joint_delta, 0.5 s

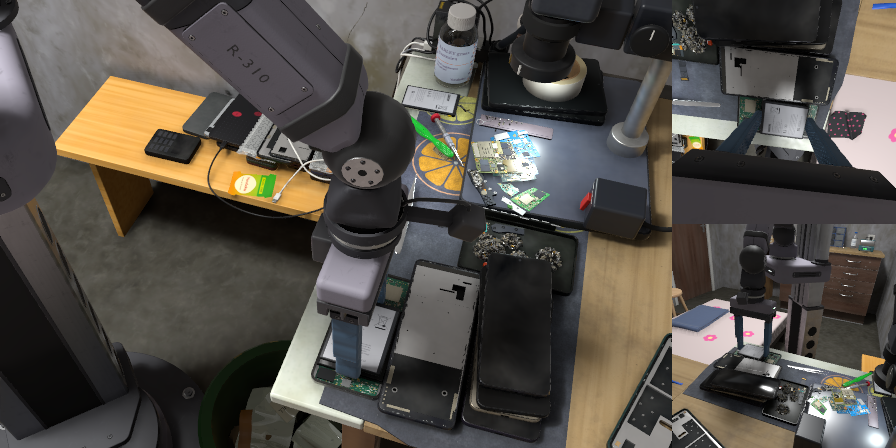R joints -55 52 88 0 40 10, 336 395 27, 0 1 -100, 71 -71 0, 82. Torso joints 776. Camera 651 209 656, -56 28 -78, 45 89 0

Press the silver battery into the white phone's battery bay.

R498511496497491504490
